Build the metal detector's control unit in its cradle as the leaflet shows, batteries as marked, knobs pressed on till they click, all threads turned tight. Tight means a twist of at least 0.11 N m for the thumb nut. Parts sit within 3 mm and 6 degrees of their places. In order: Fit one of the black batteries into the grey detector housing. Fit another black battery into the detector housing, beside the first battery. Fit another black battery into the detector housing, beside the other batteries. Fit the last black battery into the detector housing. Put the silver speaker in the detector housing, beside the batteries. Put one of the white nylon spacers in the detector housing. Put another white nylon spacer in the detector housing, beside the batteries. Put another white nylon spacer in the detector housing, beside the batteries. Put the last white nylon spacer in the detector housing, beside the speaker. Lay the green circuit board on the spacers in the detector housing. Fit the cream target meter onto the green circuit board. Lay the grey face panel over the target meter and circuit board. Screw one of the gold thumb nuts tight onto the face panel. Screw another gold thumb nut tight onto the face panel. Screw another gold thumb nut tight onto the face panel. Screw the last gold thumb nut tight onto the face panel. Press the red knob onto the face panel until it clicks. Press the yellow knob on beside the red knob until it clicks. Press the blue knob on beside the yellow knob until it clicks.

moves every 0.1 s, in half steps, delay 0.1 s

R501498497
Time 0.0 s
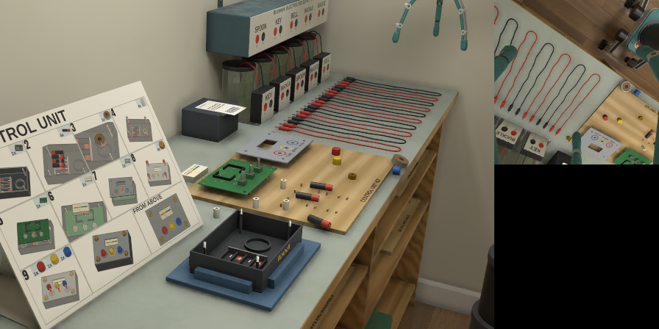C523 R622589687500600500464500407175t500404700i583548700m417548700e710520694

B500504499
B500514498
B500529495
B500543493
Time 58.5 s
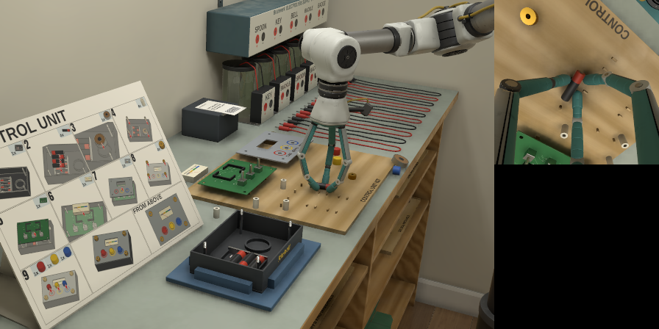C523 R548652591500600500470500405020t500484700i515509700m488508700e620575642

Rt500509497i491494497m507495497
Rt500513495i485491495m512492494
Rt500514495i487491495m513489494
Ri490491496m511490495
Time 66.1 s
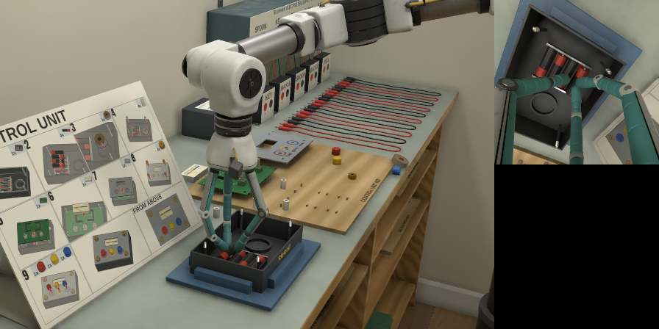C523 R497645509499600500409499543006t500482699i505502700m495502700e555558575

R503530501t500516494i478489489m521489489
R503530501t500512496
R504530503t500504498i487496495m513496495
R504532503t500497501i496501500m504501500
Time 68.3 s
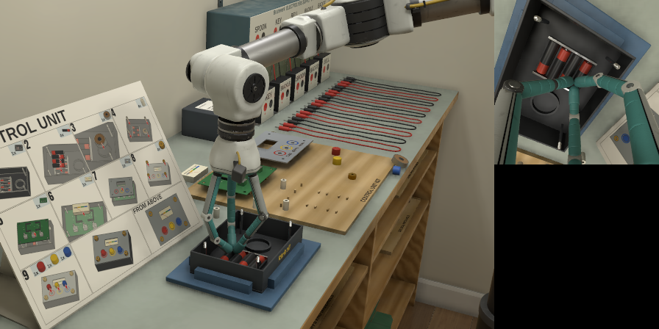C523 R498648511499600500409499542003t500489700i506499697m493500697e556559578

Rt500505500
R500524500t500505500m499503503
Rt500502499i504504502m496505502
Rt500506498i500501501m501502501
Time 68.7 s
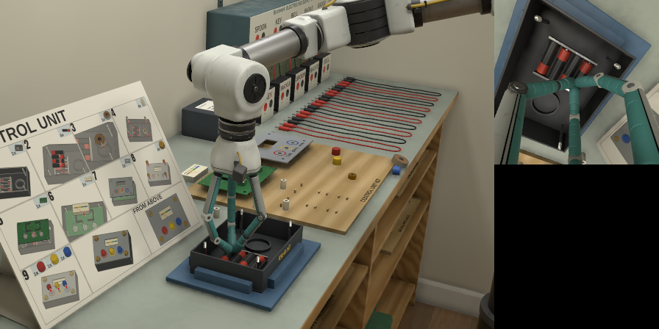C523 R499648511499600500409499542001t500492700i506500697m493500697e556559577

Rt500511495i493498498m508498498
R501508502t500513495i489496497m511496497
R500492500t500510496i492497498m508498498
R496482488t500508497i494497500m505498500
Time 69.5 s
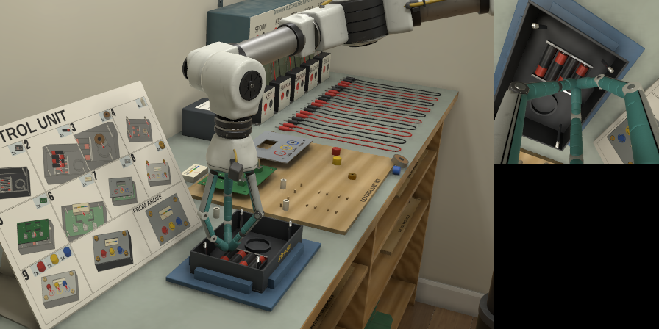C523 R497646509500600500409500543000t500495699i505502698m495503697e555558575

R497508486500500500500i498499501m501500501
R501498497i499498500m504498500
Rt500504499i499499500m505498500
Ri498499499m503499499
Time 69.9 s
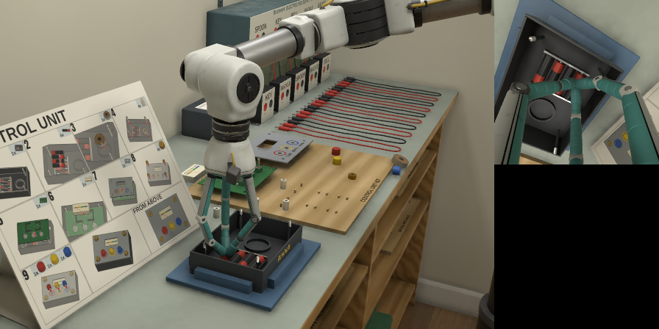C523 R496646506499600500410500543000t500494700i503502699m493503700e555558572

Rt500511496i489494495m511495495
Rt500517493i481489491m518490491
Rt500519492i479488490m520489490
R499506498t500509496i490494496m509495496
R498516496t500505498i495497498m505498498
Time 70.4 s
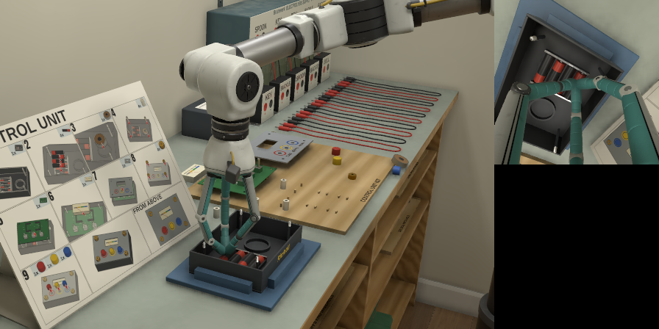C523 R496646507500600500409500543000t500495700i503503699m495502699e555558572

R498526496t500505498m505498498
R498530496t500505498m505498498
R499530498i496499498
hold
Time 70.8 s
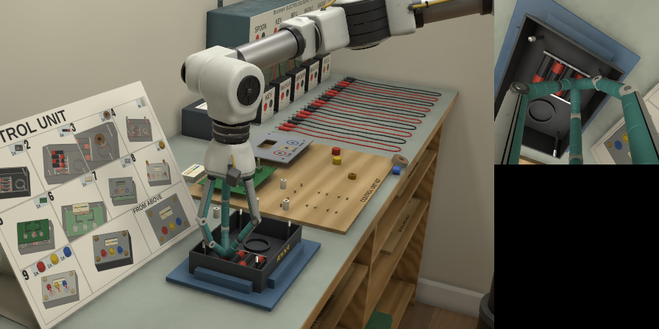C523 R496647507499600500409499542000t500493700i502501698m493502698e555559572

Ri497500499m505498499
hold
Rt500506498
R498526496t500505497i498501500
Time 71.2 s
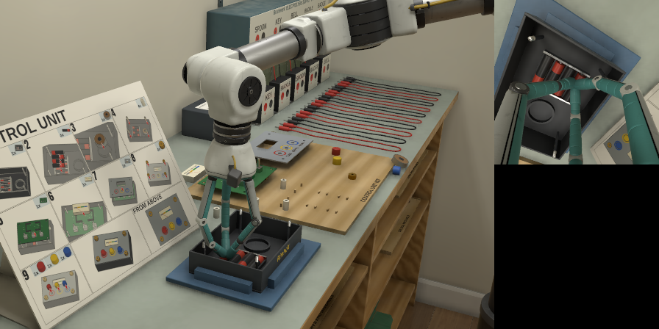C523 R496648507498600500409498542000t500493700i502501697m494502697e555559571

R498522496m504499500
R499508498t500501498i502504501m501501501
R500488500t500495500i508508502m496503502
R500462500t500491500i512509502m492505502
R504436504i512510502m492505502
R528416529502502499500t500497500i512510503m496503501
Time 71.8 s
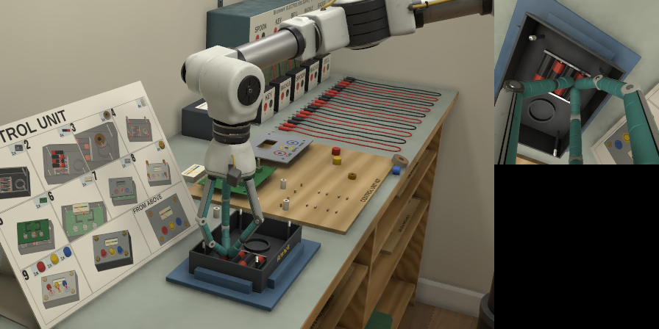C523 R496647507499600500409499542006t500487699i504502697m490504699e555558572

R556418559503502501500t500496500i507505501m496503500
R584436592503502505500t500491500i508504500m493505500
R601460613503504505500t500487500i510505500m489507500
R612480625504504507500t500487500i511505500m488507500
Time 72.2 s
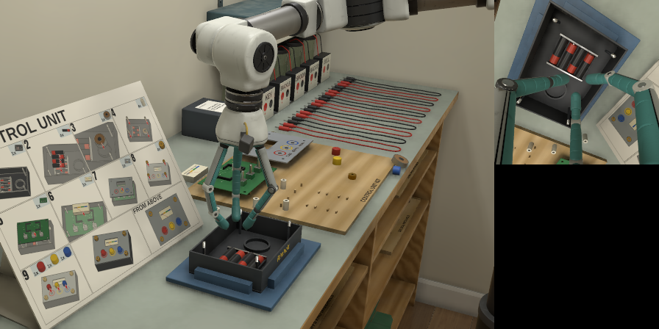C523 R502634514498600501410498543029t500479699i518513700m483509699e556551585

R614488629504504507500i507503500m492505500
R614492629505502506500t500497500
R614494626504502504500m500501500
R614498626504502504500t500501500i499499500
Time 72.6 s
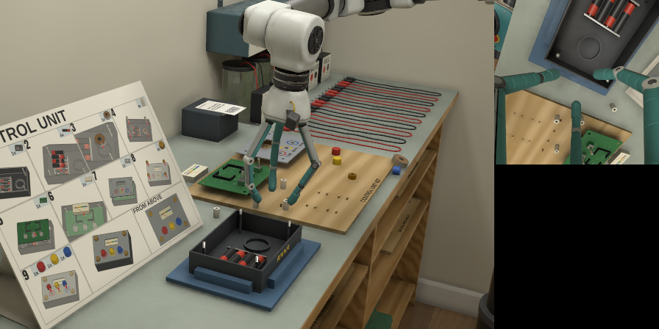C523 R519632535493600503411492545054t500466699i529517700m471516700e567548611

R612498625504504504500
R612500625505504506500
R612502625505504506500
R614504626504504507500
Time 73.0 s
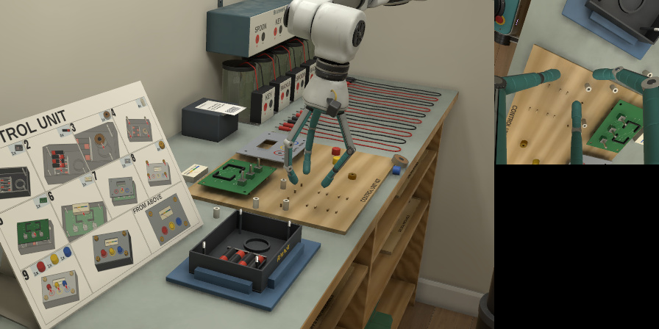C523 R537631556489599505412488546052t500467699i528516700m472516700e584546631

R614504626503504505500
R614506624504502507500
R612510625505502506500
R611512623505502506500
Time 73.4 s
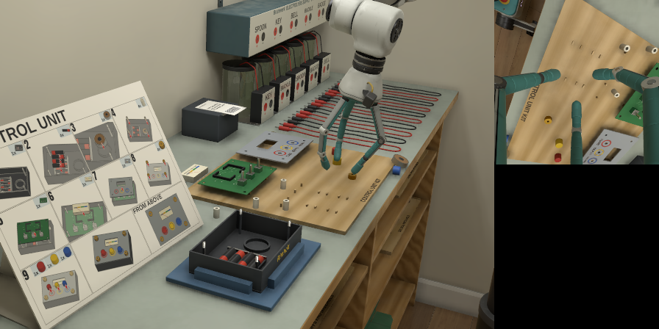C523 R555632578484599507414483547052t500467699i528516700m472516700e610543648

R612512625505504506500
R612514625504504507500
R612514625504504507500
R612518625504504507500
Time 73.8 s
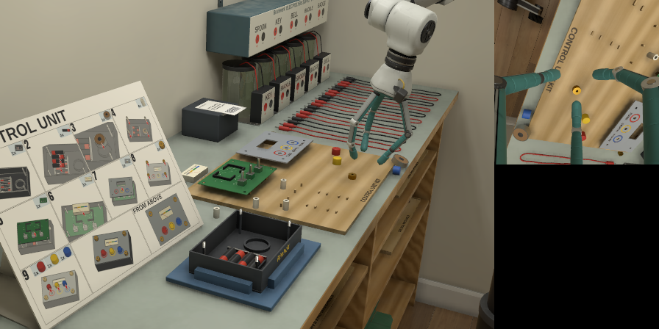C523 R572635599480598509415479548052t500467699i528516700m472516700e644541656

R611520623504504507500
R611522623504502507500
R606520619504502507500
R590516600505502506500e646470429
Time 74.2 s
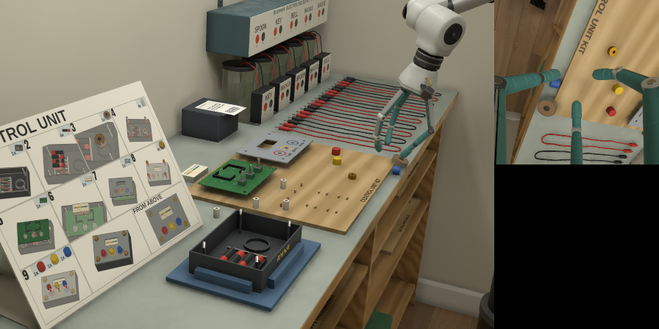C523 R590638619476597510417475550052t500467699i528516700m472516700e680536650

R569512575e602480445
R539506543504502503500
hold
hold
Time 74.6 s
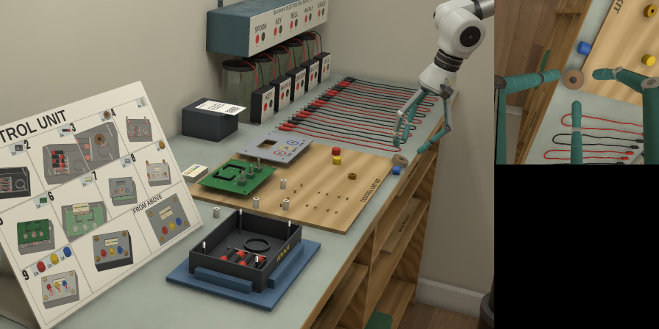C523 R602641634474596512418471550052t500467699i528516700m472516700e700533641

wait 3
R499498498
hold
hold
R498498496
hold
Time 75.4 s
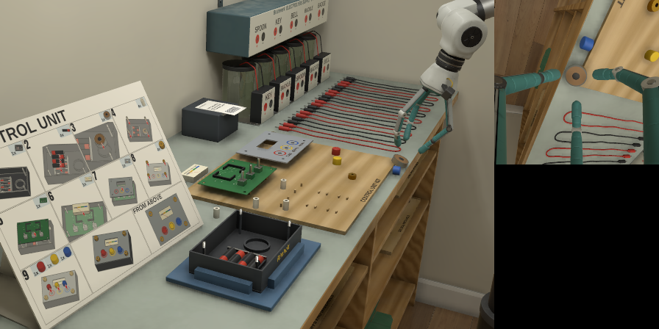C523 R603641635474596513419471550052t500467699i528516700m472516700e701532640

hold
R499502498
R496522502502500504500
R494546505503500505500
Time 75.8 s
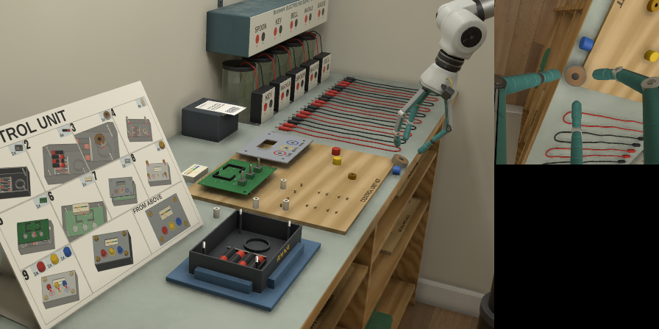C523 R603641635474596513419471550052t500467699i528516700m472516700e700532640

R487560506503500505500
R487560506
R488540504
R496522500
